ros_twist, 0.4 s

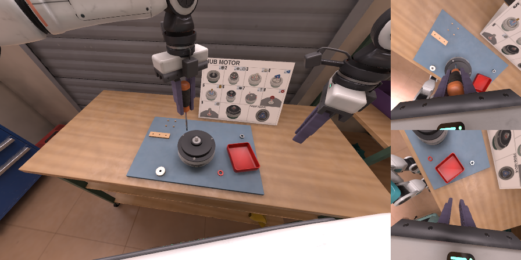R 342 -353 210, 0 0 -100, 69 -72 -1, 22. L 480 -27 239, 0 0 -100, 49 -87 0, 29. Base. Head -8 49. Camera 147 -11 510, 65 -9 -75, -14 -99 0

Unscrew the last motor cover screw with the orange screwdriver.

right_twist: {linear: {x: 0.000, y: 0.000, z: 0.000}, angular: {x: 0.00, y: 0.00, z: 0.00}}
right_gripper: {position: 0.022}
left_twist: {linear: {x: -0.012, y: -0.040, z: 0.005}, angular: {x: 0.01, y: 0.00, z: -1.82}}
left_gripper: {position: 0.000}
cmd_vel: {linear: {x: 0.000, y: 0.000}, angular: {z: 0.000}}
head: {pan: 0.00, tilt: 0.00}
